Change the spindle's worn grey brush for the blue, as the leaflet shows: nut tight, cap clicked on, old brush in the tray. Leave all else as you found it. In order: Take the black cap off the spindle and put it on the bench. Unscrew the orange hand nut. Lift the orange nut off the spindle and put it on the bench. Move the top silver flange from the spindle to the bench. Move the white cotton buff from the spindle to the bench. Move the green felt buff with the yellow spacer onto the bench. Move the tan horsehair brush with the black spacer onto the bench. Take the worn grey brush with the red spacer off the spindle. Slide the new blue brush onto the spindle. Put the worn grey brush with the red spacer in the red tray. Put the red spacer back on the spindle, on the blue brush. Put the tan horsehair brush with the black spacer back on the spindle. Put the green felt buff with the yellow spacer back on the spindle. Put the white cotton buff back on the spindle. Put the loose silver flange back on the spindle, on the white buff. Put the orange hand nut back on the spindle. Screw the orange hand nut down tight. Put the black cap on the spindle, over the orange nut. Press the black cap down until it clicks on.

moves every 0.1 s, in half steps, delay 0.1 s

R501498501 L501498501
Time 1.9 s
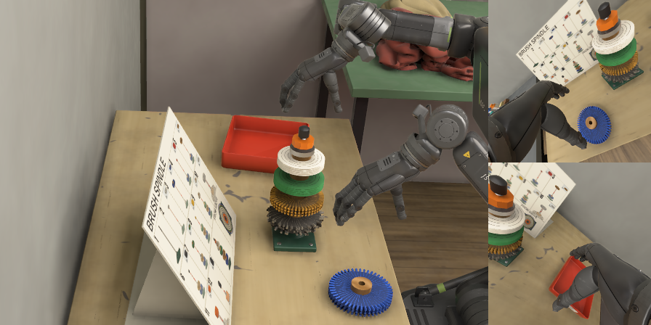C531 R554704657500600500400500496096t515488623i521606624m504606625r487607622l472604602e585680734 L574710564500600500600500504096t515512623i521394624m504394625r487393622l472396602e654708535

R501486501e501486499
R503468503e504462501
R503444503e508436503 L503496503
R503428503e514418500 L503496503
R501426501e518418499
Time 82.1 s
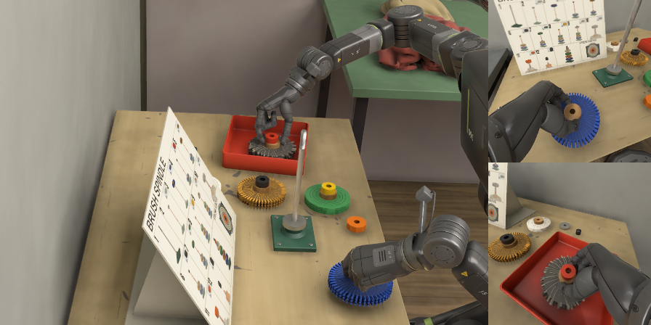C531 R536747695502586450400500496021t515522624i515571625m506545562r490543556l478542551e624694764 L572738561498586550600500504020t515477624i515429625m506456563r490458557l478458552e656746519

L458400537m500499499r500499499l500500499
L455398540
L455398540e373438483
L453396538e373438500
L455396540e380432510
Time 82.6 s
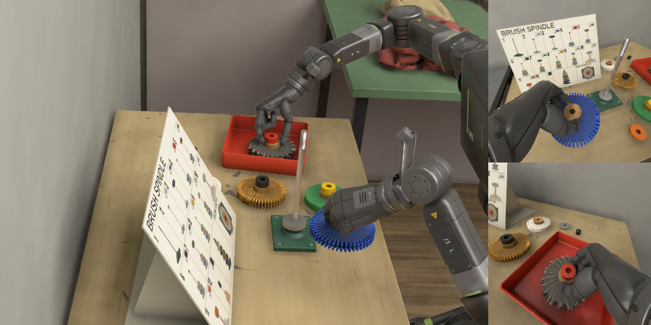C531 R536747695502586450400500496021t515522624i515571625m506545562r490543556l478542551e624694764 L561713571499587550600499504020t515477624i515429625m506455562r490457556l478458551e624730512

L455394540e395414506
L455396540e409400503
L456398538e419402510
L459400538e428408518
L465414533e445420518
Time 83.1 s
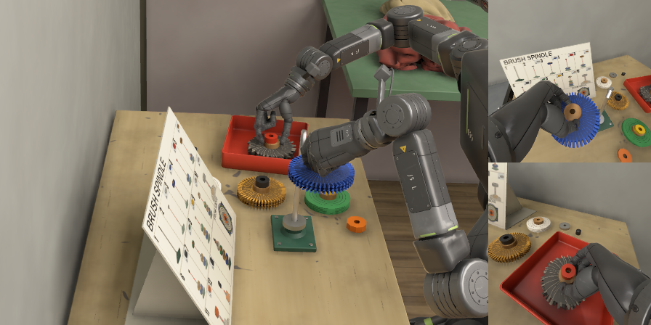C531 R536747695502586450400500496021t515522624i515571625m506545562r490543556l478542551e624694764 L549688581499587550600499504020t515477624i515429625m506455562r490457556l478458551e601707515

L475436523e462444518
L487460513
Rt500515497
hold
hold
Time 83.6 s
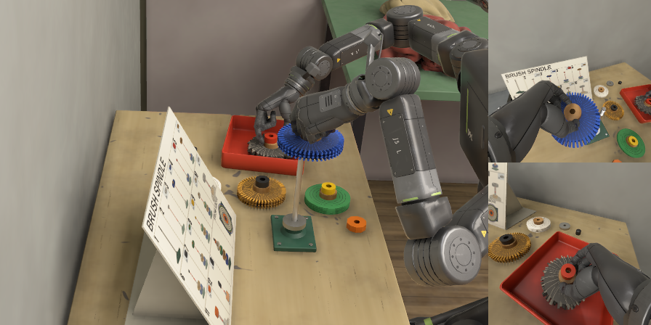C531 R536747695502586450400500496021t515522624i515571625m506545562r490543556l478542551e624694764 L545679584498587550600500504020t515477624i515429625m506455562r490457556l478458551e596699518

hold
hold
hold
L503496500
hold
L504496499
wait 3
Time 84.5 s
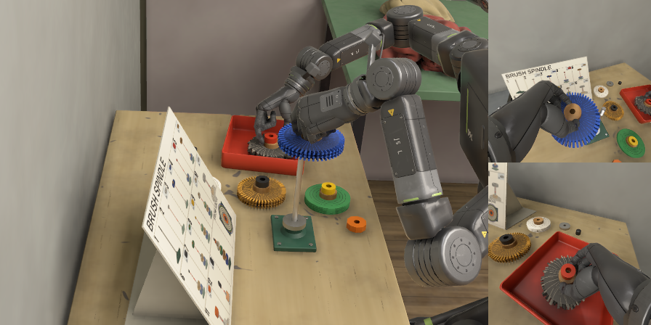C531 R536747695502586450400500496021t515522624i515571625m506545562r490543556l478542551e624694764 L545679584498587550600500504020t515477624i515429625m506455562r490457556l478458551e596699518

L500498517e497488500
L499498538e490480504
L499500564e475480523
L500502582
L500500582
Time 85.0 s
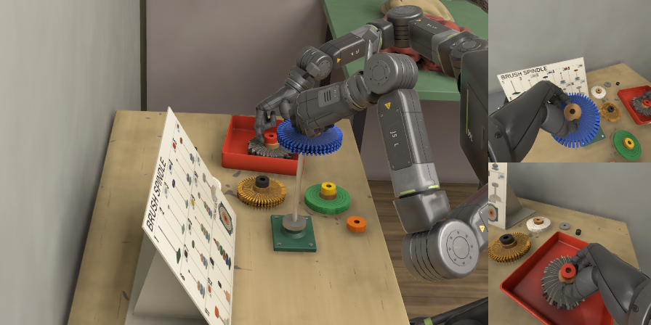C531 R536747695502586450400500496021t515522624i515571625m506545562r490543556l478542551e624694764 L545679593498587550600500504020t515477624i515429625m506455562r490457556l478458551e591695522

L500502574
L500508548
L501516527
L503512508
hold
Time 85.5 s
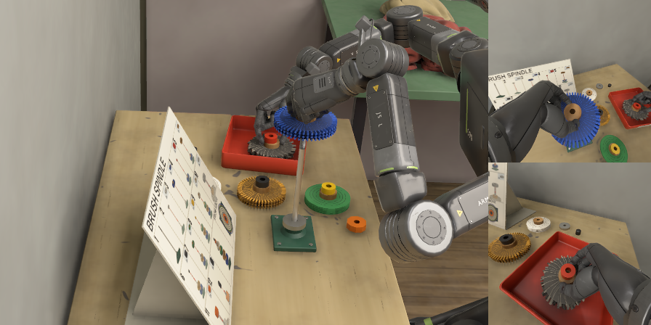C531 R536747695502586450400500496021t515522624i515571625m506545562r490543556l478542551e624694764 L545682607498587550600500504020t515477624i515429625m506455562r490457556l478458551e586696529

hold
hold
L501500496
L500504494
L500506494
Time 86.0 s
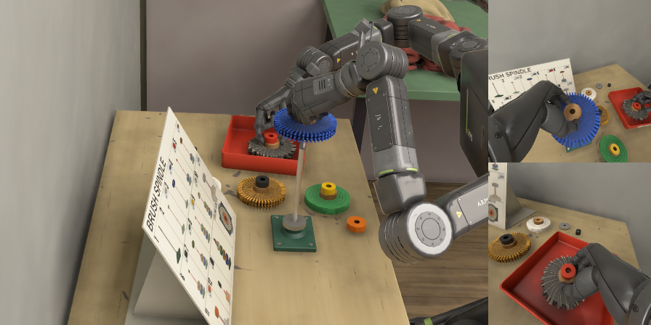C531 R536747695502586450400500496021t515522624i515571625m506545562r490543556l478542551e624694764 L545683607498587550600500504020t515477624i515429625m506455562r490457556l478458551e586696529

L500508497
L501508499
L501510499
L501510499
L501510499
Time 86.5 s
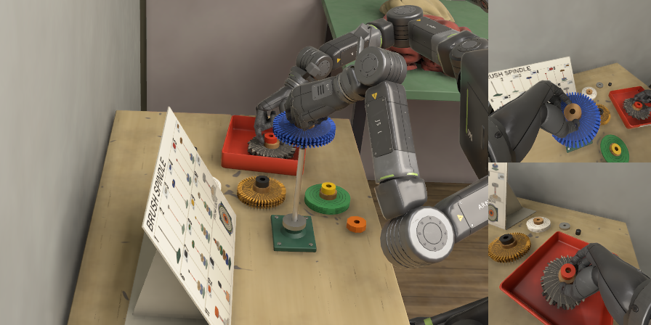C531 R536747695502586450400500496021t515522624i515571625m506545562r490543556l478542551e624694764 L544685607498587550600500504020t515477624i515429625m506455562r490457556l478458551e587698528

L501508499
L503508497
L503508497
L501510499
L501510499
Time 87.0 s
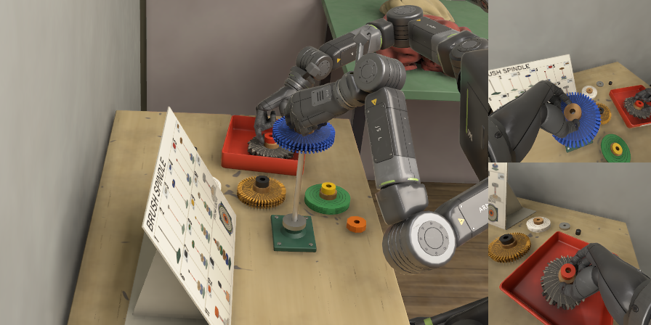C531 R536747695502586450400500496021t515522624i515571625m506545562r490543556l478542551e624694764 L544688607498587550600500504020t515477624i515429625m506455562r490457556l478458551e588700527

L501510499
L503508497
L503508497
L501508499
L501510499
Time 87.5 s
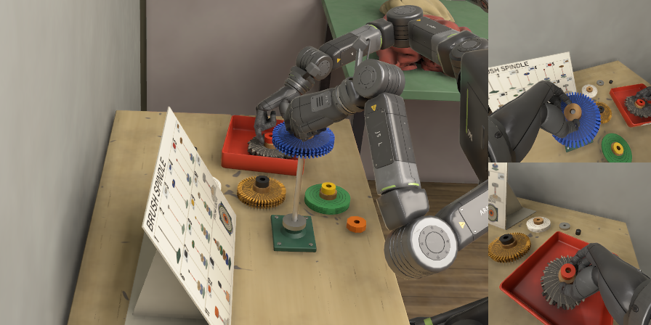C531 R536747695502586450400500496021t515522624i515571625m506545562r490543556l478542551e624694764 L544691607498587550600500504020t516477624i515429625m506455562r490457556l478458551e589702527

L501510499
L501508499
L501508499
L503510497
L503508497
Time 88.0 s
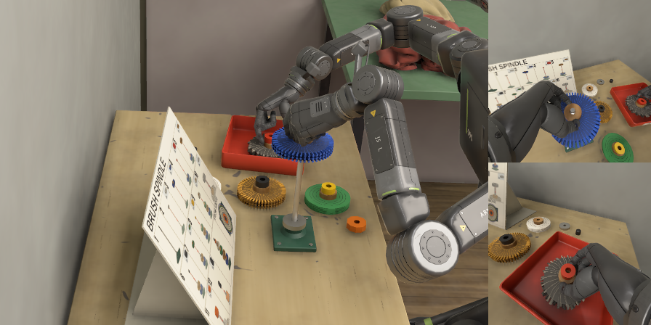C531 R536747695502586450400500496021t515522624i515571625m506545562r490543556l478542551e624694764 L544694607498586550600500504020t516478624i515429625m506455562r490457556l478458551e590704526

L501504499
hold
hold
hold
L501514499
